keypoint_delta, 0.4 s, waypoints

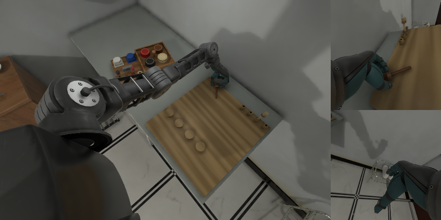R 342 573 -440, 0 100 0, 95 0 31, 96, tips 15 -12 123, 21 106 124, 4 106 125, -13 107 122. L 305 713 513, -4 97 -22, -99 0 16, 35, tips 15 -22 124, 23 -71 125, 6 -72 125, -10 -40 67. Base. Head 72 64. Camera 1502, 0 90 44, 100 0 0

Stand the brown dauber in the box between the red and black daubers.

Rt500500500i500500500m500500500r500500500 L500504499506500500494499502t500495500i501504500m500504500r500500500 B500500500 E499500
